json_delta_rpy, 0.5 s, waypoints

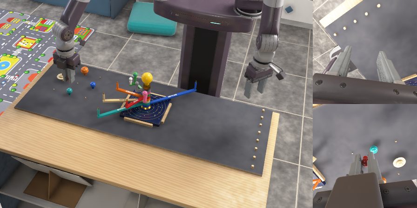R 506 -435 122, 0 0 -100, -10 -100 0, 15. L 381 288 179, 0 0 -100, 76 -66 0, 54. Base. Camera 1635 268 1156, -72 -21 -67, -32 95 5

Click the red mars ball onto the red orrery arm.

{"right": {"position": {"x": 42.0, "y": 190.7, "z": 22.1}, "rotation": {"roll": 0.5, "pitch": 0.2, "yaw": 0.0}, "grip": 0.00}, "left": {"position": {"x": -0.1, "y": 0.3, "z": 0.0}, "rotation": {"roll": -0.1, "pitch": 0.0, "yaw": 0.0}}, "base": {"forward": 0.0, "left": -0.2, "turn_left": 0.0}}
